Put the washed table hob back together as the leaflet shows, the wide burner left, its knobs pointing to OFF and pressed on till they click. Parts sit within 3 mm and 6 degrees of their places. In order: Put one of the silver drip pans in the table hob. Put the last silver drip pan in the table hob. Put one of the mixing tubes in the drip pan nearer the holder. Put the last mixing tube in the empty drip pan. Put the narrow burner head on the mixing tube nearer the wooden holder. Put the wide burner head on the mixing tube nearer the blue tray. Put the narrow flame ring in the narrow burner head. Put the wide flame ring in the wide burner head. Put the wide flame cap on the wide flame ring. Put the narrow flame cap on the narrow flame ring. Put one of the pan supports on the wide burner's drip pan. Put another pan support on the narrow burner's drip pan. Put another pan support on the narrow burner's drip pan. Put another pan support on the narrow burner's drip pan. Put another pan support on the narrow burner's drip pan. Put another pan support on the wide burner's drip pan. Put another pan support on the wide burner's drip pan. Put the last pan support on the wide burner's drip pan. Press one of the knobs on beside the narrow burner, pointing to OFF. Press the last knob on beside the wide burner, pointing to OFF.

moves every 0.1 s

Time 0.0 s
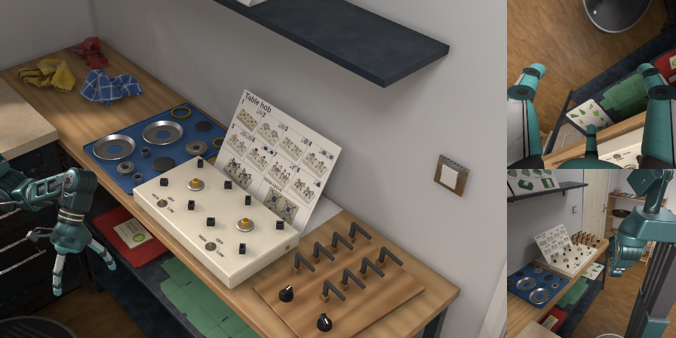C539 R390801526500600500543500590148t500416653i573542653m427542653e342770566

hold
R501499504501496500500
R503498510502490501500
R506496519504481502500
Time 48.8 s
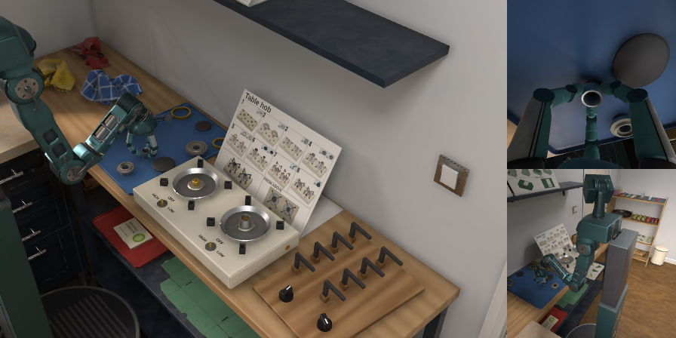C539 R411827682500600500475500403030t500477653i521512653m480512653e361800629

Ri494496496m510494496
Ri492495496m510494496
hold
hold
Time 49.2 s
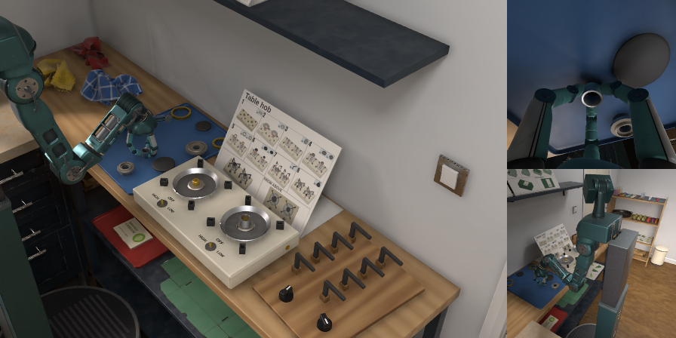C539 R410827682500600500475500403028t500479652i520512652m481511653e361800629

R503490497500501500500
R507479492500503500500
R516471480500509500500
R526470468500514500500
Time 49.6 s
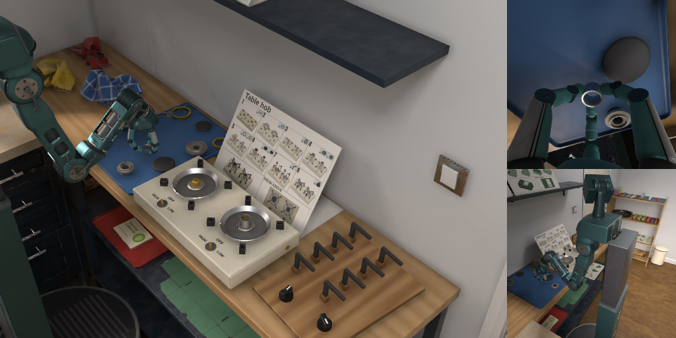C539 R414820678500600500470500405028t500479652i520512652m481511653e364800630

R534473458500518500500t500509496i491495496m512494494
R538476454500520500500t500510496i489494495m513493494
R539479452499521500500t500511496m514493494
R540481451499521500500m514493494
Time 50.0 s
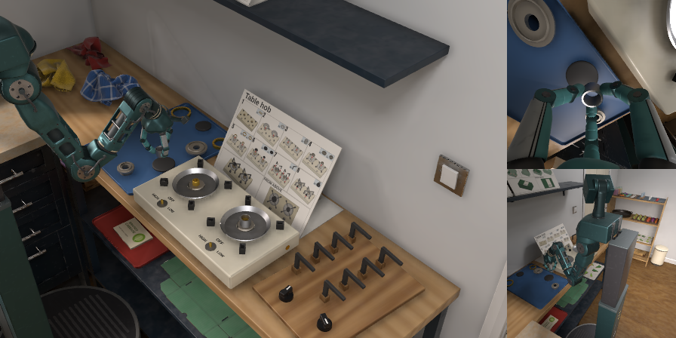C539 R429809660500600501445501417028t500479652i520512652m481511652e374797628

R541483450499520500500m514493494
R541484450499519500500m514493493
R540485451499518500500m514493493
R537487454499517500500m514493493
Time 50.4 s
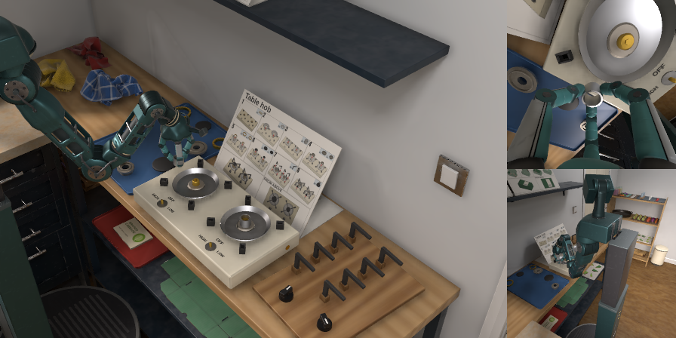C539 R446803640499600500424500435027t500479653i520512652m481511652e387792622

R532490461499513499500m514494493
R526494469499510499500m514494493
R517500479500507499500m514494493
R510504487m514494493
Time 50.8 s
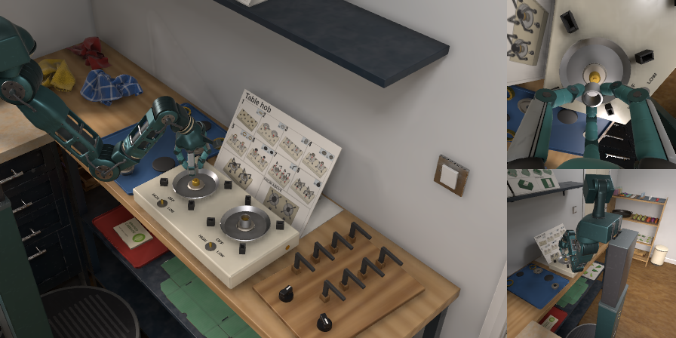C539 R457800626500600500415500448027t500479653i520512652m481511652e394788617

R504504495m514494493
R501502499m514494494
R500500500499501500500t500511495m514494494
Rm514494494
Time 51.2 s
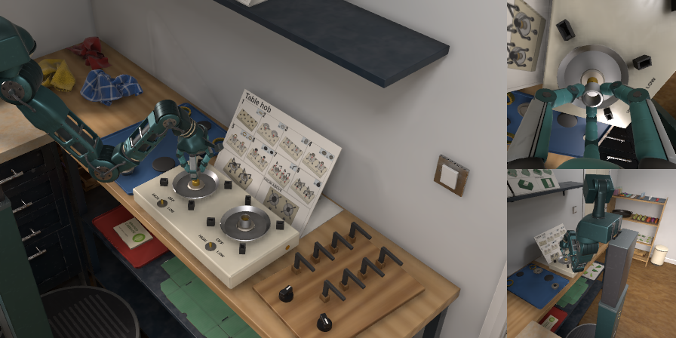C539 R458802624500600500414500449027t500479653i520512652m481511652e394788616

Rm515494493
R499500501m515494494
R499501501m515494494
R500505500501500499500m515495494
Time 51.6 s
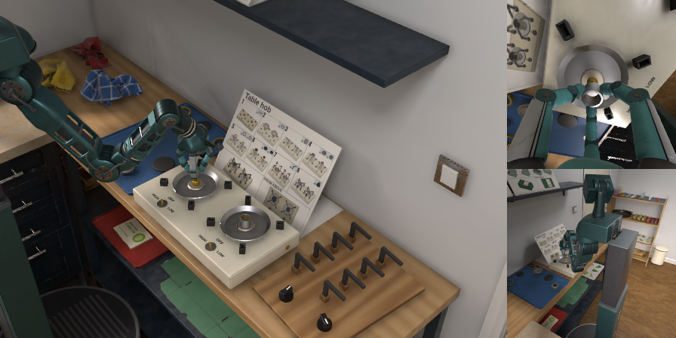C539 R458802625500600500414500449027t500479652i520512652m481511653e394788616

R500510499502500498500m515495493
R500515499m515495493
R500517499i489494496m515495493
R500515499m515495493
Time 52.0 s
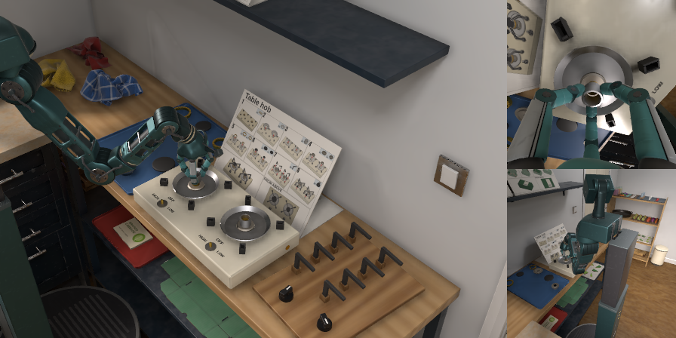C539 R458807624501600501414502449027t500479652i520512652m481511652e390790616

R500510500m515495493
R500505500i489494495m515495493
Ri489494495m515495493
Ri489494495m515495493
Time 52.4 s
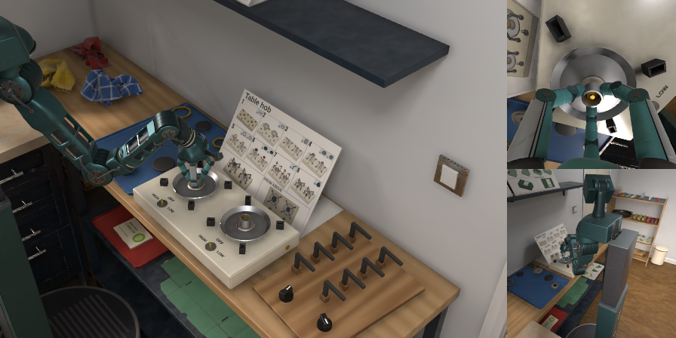C539 R458810624502600501414502449029t500478653i521512652m480511653e389791616

Rm515495493
Rt500508497i492496497m511497496
R500501500t500503499i497499499m504499499
R500500500t500499500i501500500m499500500
Rt500499500i501501500
R500500500t500498500i502501500m499501500
R500499500t500498500i502501500m498501500
R499497501t500493500i505503500m495503500
R498491501t500488500i509505500m490506500
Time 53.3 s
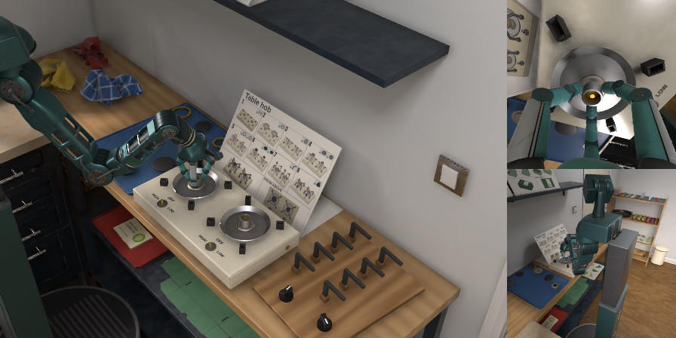C539 R458809624501600501414502449038t500473653i525514652m477513653e389791616

R495485503500499500500t500484500i513508500m487508500
R487486508500496500500t500483500i516509500m484509500
R476491515500494500500t500484500i515508500m486508500
R462496523500490500500i509505500m490506500
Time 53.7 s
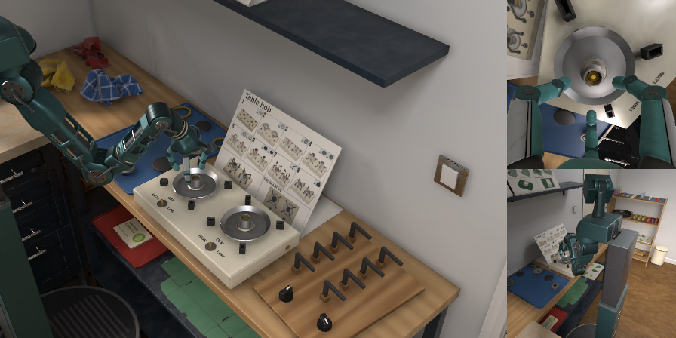C539 R451804629502600501417502444076t500453653i541524652m461523653e388791617

R453497528500487500500
R448498531500483499500
R447499531500481497500
R447500531501479495500
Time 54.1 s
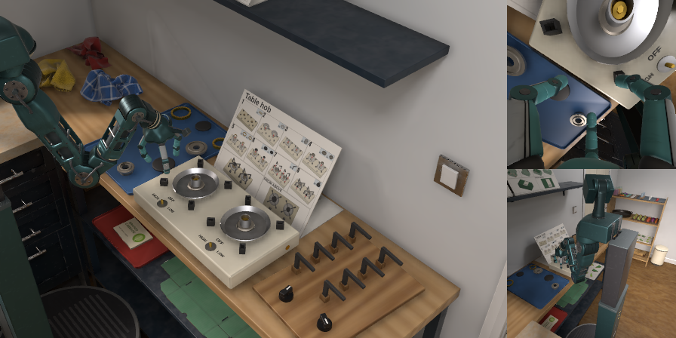C539 R432803639505600502431504428083t500450653i543525652m457525653e376797621

R447502531501478495500
R447505532500476498500
R448509531499475502500
R454515528498476504500
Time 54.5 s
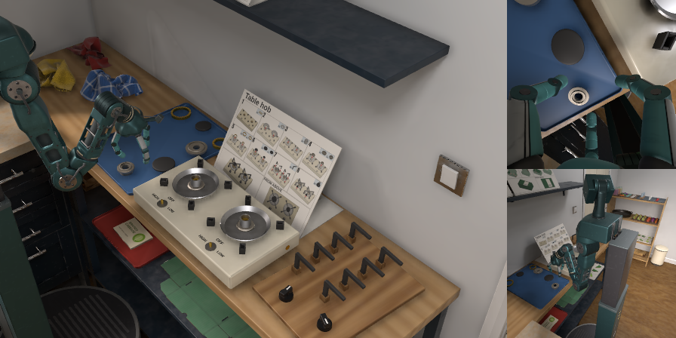C539 R408806654507600503462506408083t500450653i543525652m457525653e361801622

R460520525498478505500
R471524519498483505500
R481526512498489504500
R491523506499494503500
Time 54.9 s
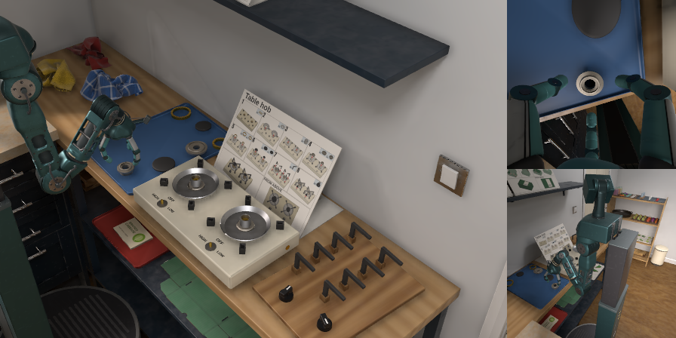C539 R397815660501600500483501402083t500450653i543525652m457525653e351802620

R497517502499498502500
R500510501
R500504500500500500500
hold
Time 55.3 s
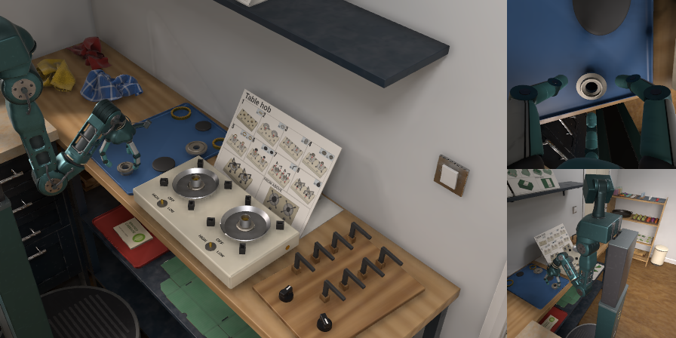C539 R396819661500600500484500401083t500450653i543525652m457525653e349803618

hold
hold
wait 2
R500507500500505500500t500505500i496498500m504497500
R499513500500509500500
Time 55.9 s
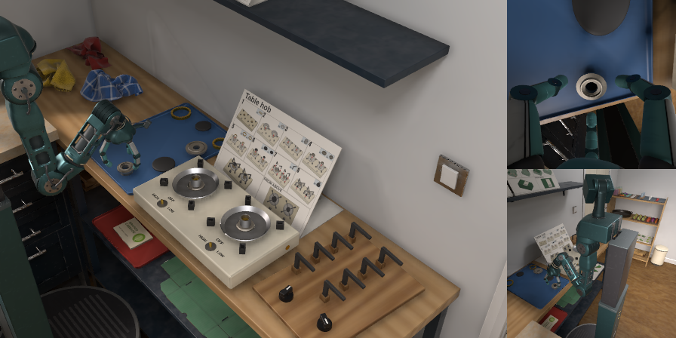C539 R397820661500600500481500402082t500451653i543525652m457525653e348803618

R499515500500507500500t500505500i496498500
R499514500t500506500i496498500m504497500
R500511500t500505500i496498500m505497500
R500507500t500506500i496498500
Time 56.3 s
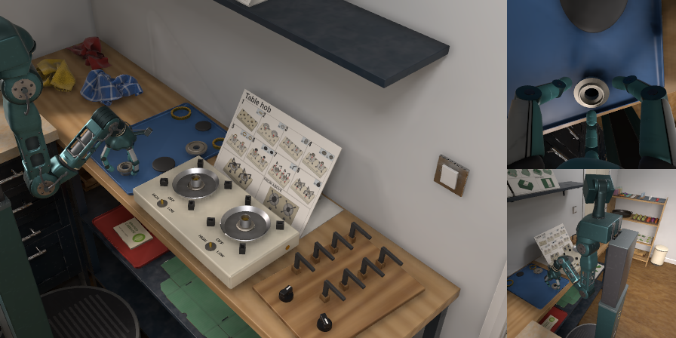C539 R396826660500600500475500403069t500458653i538522652m463522653e343803615

Rt500506500i496497500m505497500
R500501500t500506500i496497500m505497500
Rt500506500i496497500m505497500
Rt500506500i496497500m505497500
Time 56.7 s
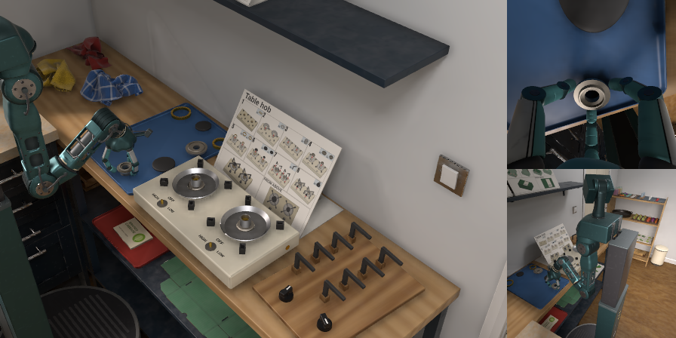C539 R396826660500600500475500403057t500465653i534519653m468518653e343803615

Rt500500499i496497500m505497500
Rt500502499i499499500m502499499
Rt500506498i494497498m506496498
Rt500511497i490494497m511494496
Rt500512496i487492495m514492495
hold
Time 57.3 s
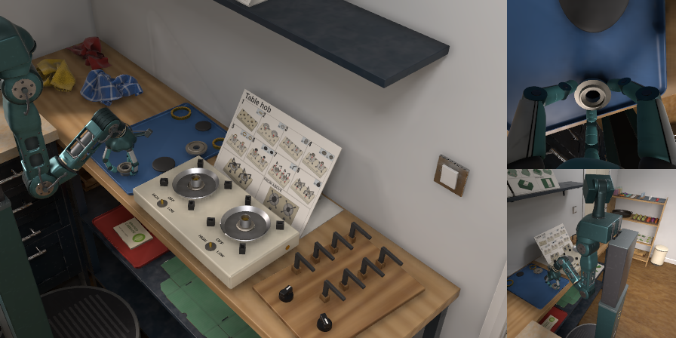C539 R396827660500600500475500403052t500467652i532518652m470517652e343803615

Rt500511497
hold
hold
R502487499500501500500
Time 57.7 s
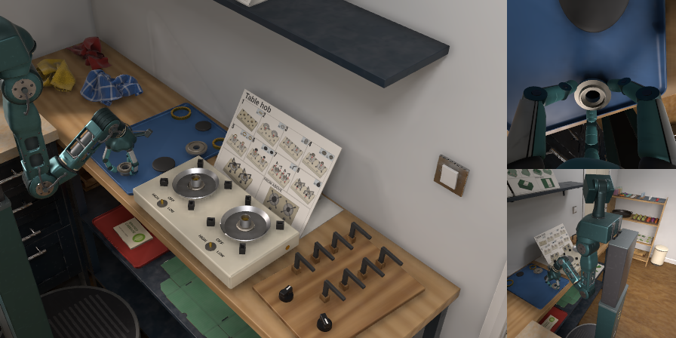C539 R396826660500600500475500403052t500467652i531518652m470517652e343803615

R505474496501503500500
R514465486501509499500
R524463476501515498500
R533467466501520498500
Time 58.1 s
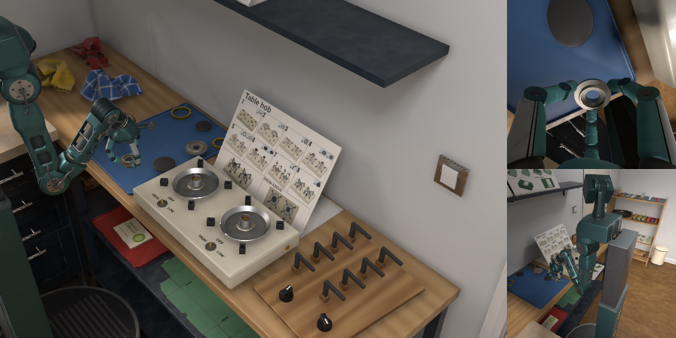C539 R403812654503600502461503408052t500467652i531518652m470517652e351802619

R539474460501522497500
R543481456501524497500
R545485455501524497500
R547489453500523498500
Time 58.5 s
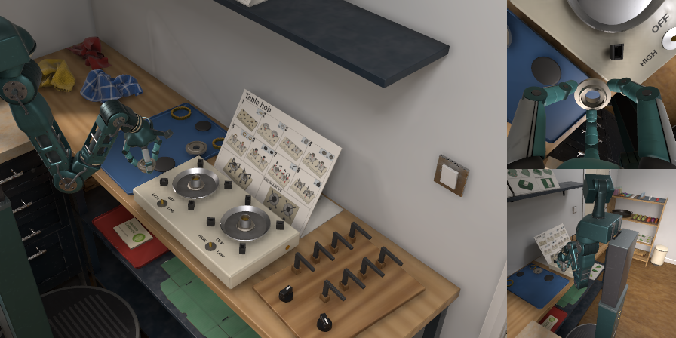C539 R421804636507600503433507426052t500467652i531518652m470517652e364801619

R548491451499522500500
R549493451498520503500
R550494452499518504500
R550494453499516503500
